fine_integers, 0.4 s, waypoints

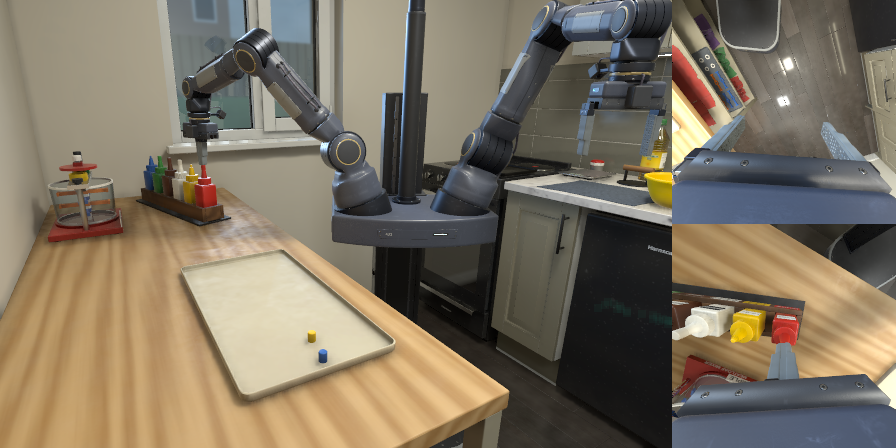R -108 -648 201, 0 -2 -100, 51 86 -2, 0. L 432 312 303, 0 0 -100, 0 100 0, 110. Base. Camera 1217 -222 395, -96 0 -29, 0 100 0
-10836,-64770,20084,8268,30287,-260,0,43181,31157,30295,2,-31392,30,11000,0,0,0

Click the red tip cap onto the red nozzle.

-10816,-64899,19965,8248,30309,-80,0,43098,30858,30454,0,-31400,-12,11000,1,17,-2
